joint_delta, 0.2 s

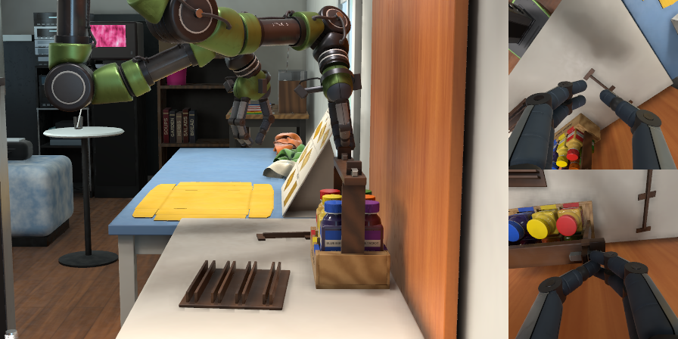R joints -38 45 47 -37 -109 -57, 619 104 232, 15 1 -99, -1 100 1, 0, tips 0 1 141, 12 4 146, -12 4 146. L joints 6 -11 125 -22 -80 -148, 431 301 219, 0 0 -100, 75 66 0, 18, tips 0 18 145, 12 -17 147, -12 -17 146. Torso joints 773. Base. Camera 475 -1488 425, -2 99 -15, 100 2 0

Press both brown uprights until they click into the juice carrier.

R501496507498498498500t500500501i500494498m500494497 L500498502500500500501t500500500i500500500m500501500 B500500500
